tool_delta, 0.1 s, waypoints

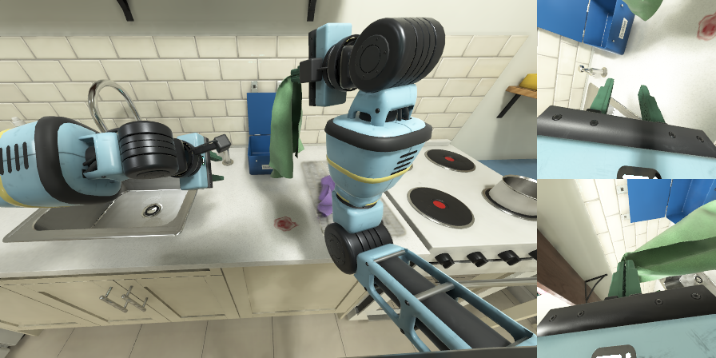R 62 77 436, -40 25 88, 11 97 -22, 2. L -134 283 379, 21 68 71, 11 70 -70, 41. Base. Head -3 40. Camera 1402, 0 64 76, 100 0 0

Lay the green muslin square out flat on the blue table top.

R501500501500495498498 L502501503496506497500 B500500500
